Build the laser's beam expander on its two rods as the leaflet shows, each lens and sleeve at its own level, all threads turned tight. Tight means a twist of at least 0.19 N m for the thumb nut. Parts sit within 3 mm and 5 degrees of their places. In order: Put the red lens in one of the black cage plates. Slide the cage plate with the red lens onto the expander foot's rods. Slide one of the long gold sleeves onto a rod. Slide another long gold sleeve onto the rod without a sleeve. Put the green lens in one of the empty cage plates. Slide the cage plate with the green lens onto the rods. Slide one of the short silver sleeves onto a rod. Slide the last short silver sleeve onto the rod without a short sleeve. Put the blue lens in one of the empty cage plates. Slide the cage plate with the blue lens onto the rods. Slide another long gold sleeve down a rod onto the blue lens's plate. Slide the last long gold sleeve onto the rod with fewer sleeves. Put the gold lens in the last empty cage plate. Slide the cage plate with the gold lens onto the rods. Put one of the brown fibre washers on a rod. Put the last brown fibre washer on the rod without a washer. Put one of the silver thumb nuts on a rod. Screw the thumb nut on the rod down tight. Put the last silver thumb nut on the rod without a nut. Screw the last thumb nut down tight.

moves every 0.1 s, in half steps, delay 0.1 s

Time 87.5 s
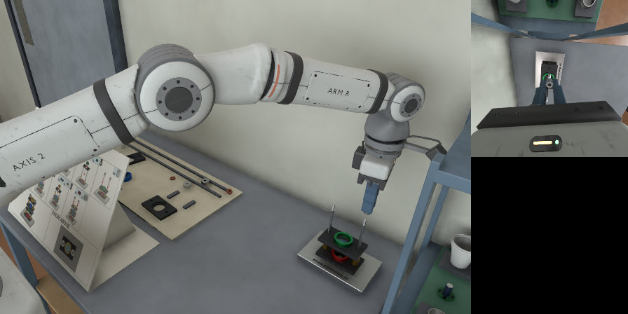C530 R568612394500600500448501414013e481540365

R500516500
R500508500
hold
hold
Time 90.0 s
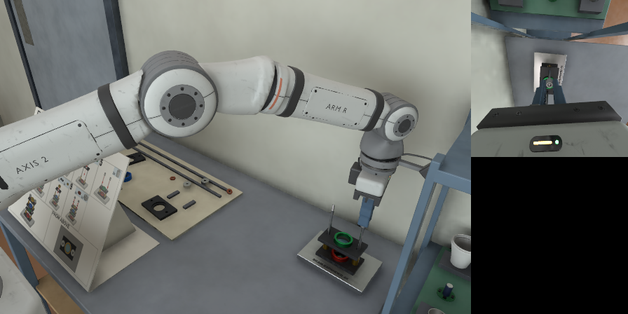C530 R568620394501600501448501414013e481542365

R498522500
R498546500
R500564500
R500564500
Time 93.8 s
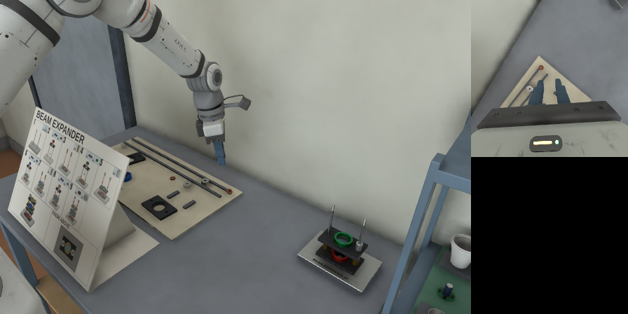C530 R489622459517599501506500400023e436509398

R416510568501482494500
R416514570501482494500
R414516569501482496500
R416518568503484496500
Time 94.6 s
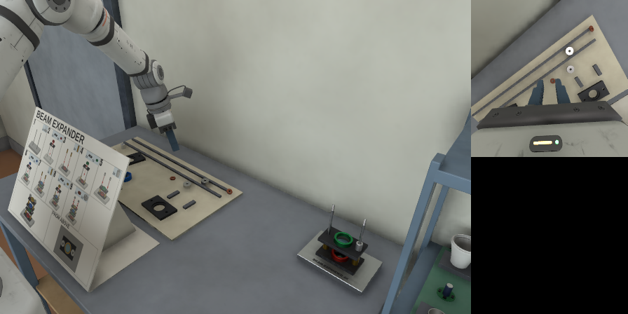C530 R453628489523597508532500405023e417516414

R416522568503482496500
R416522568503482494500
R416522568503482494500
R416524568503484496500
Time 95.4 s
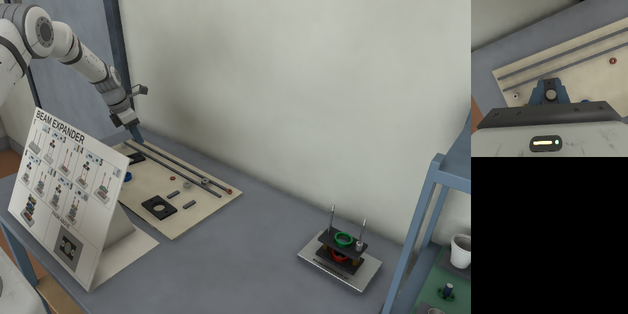C530 R417638518526595517555500416023e397535429

R423524565505484497500
R442528547502488498500
R463530529502492498500
R484520514
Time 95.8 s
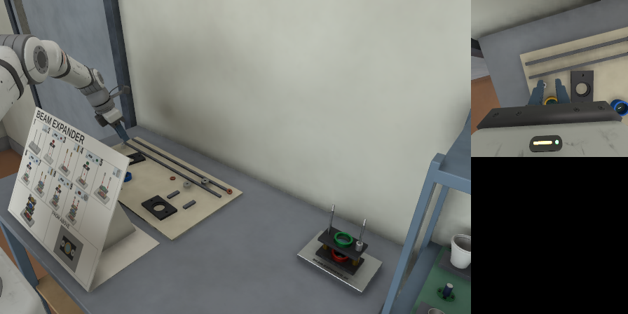C530 R401644531526594521564500423023e389551434

hold
hold
hold
R500510498
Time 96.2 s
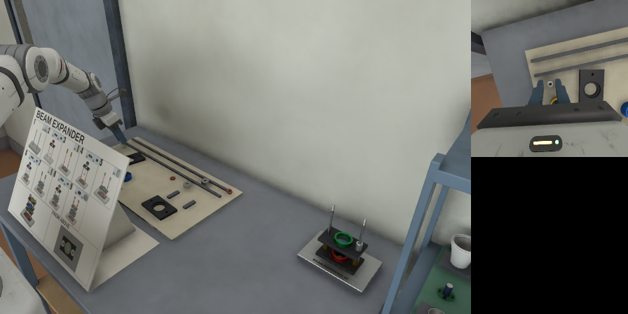C530 R399646533526594522565500424023e387554435

R499520496502500500500
R499526496
R498522498
R500514500
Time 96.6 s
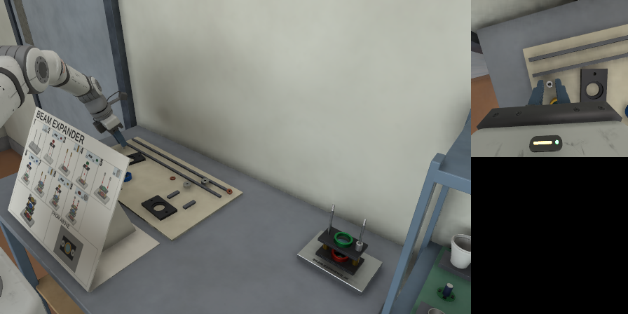C530 R399650532526594523565501424023e387555435

hold
R500498500
R500498500500500500477
hold
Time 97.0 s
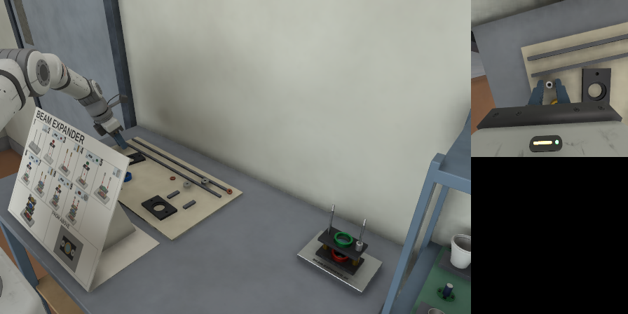C530 R399651532526594523565501424023e387556435

hold
hold
hold
hold
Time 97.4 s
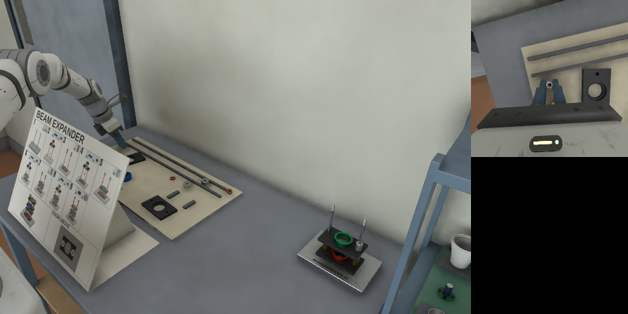C530 R399651532526594523565501424013e387556435

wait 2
R510480489
R524464477500504500500
R551462458500510500500
R575474439500516500500
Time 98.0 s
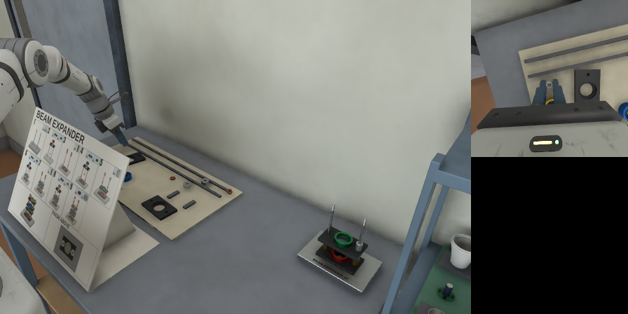C530 R401648530526594523564501423013e389551434

R586480431498518500500
R586478429498518500500
R586478429500518500500
R586478429500518500500
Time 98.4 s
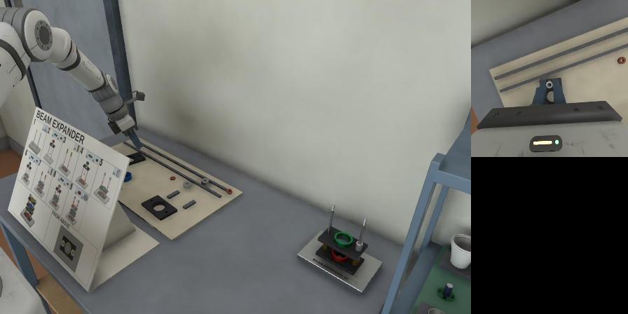C530 R420642515529594519553501415013e397536429

R586480429498518500500
R586480429498518500500
R586478429500516500500
R586478429500516500500
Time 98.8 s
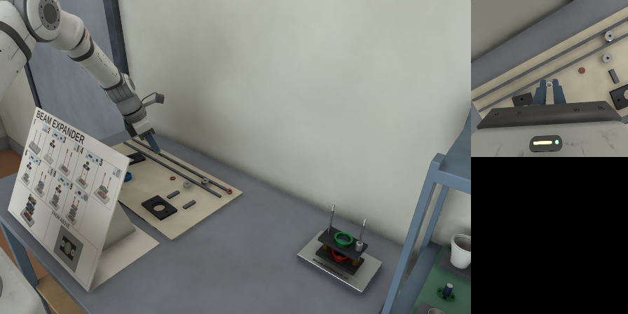C530 R439638500531594515542501409013e407525422

R586478429498518500500
R586480431498518500500
R586478431500518500500
R586478429500518500500
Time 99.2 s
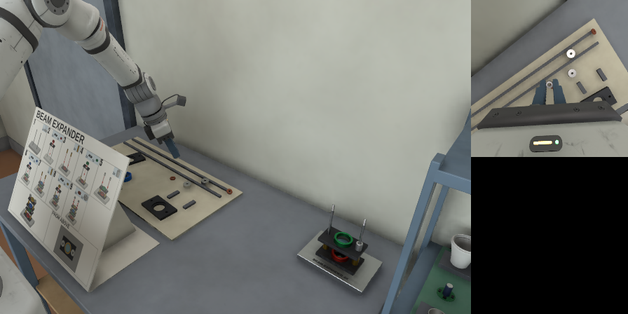C530 R455634486533594511531501405013e416517414

R586478429500518500500
R584480428498518500500
R586480431498518498500
R586478431500518498500
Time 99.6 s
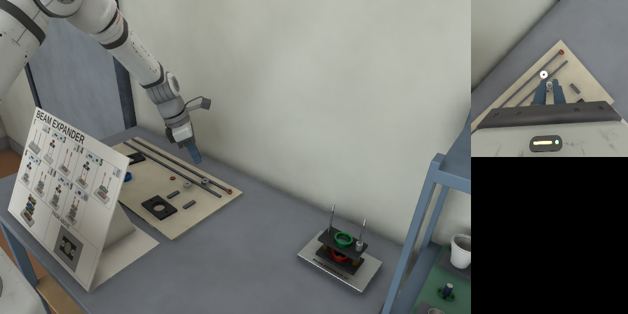C530 R476629469534594506517501401013e425511406

R586478431500516500500
R586480429498516500500
R586480429498518500500
R586478431500518500500
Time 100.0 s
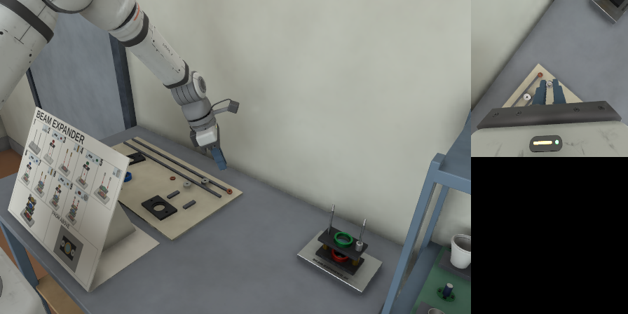C530 R495625454535594502504500400013e434508398

R586478431500518498500
R586480429500518498500
R586480431500518500500
R586478431500516500500
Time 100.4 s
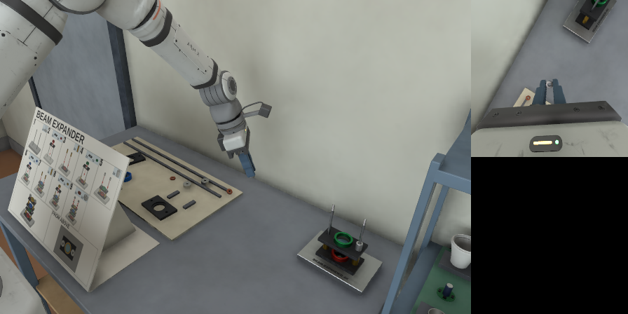C530 R514620439535594498491501400013e442507390

R586478431498516500500
R586480429498518500500
R586480429500518500500
R586480429500518498500
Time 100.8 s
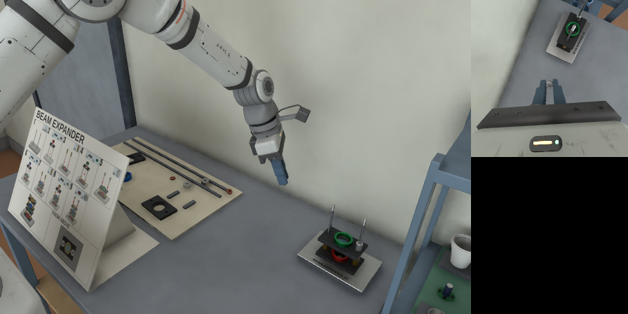C530 R532616424533594493478500402013e451509383

R584478430500518498500
R581480434500516500500
R569484446498512500500
R551490460498510500500
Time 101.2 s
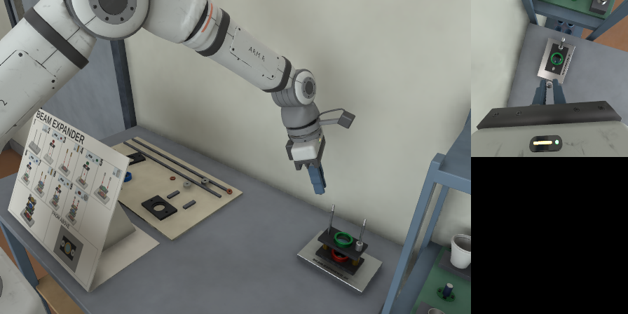C530 R550612410532594489467501406013e459513376

R526492480500506498500
hold
hold
hold
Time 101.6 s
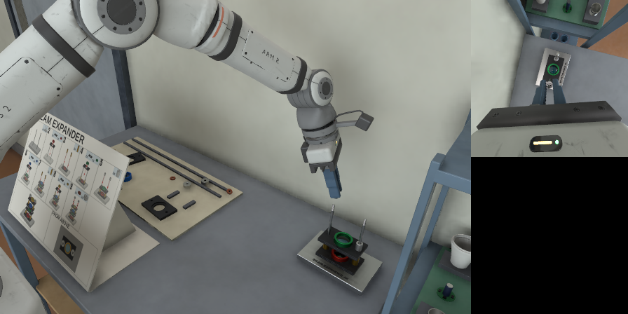C530 R555610406533594488463501407013e463515374

R500500500
hold
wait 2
R500516500
R498530500
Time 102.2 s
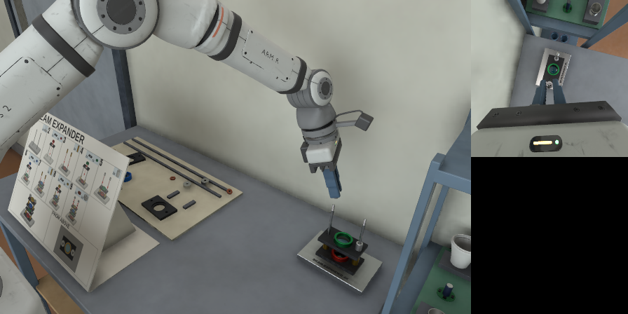C530 R555611406533594488463501407013e462515374

R498530500
R500518500
R498508498
hold
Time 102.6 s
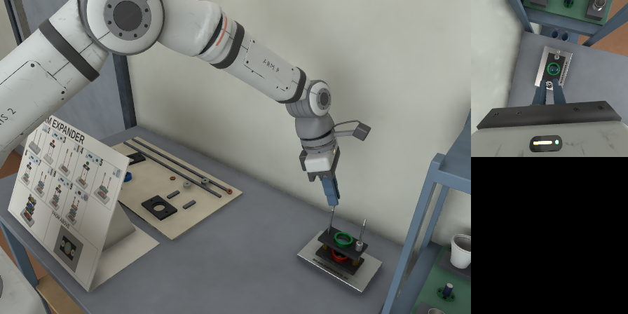C530 R555616406533594488463501407013e464517375

R500500500
hold
R500500500
R500508500
R498514500
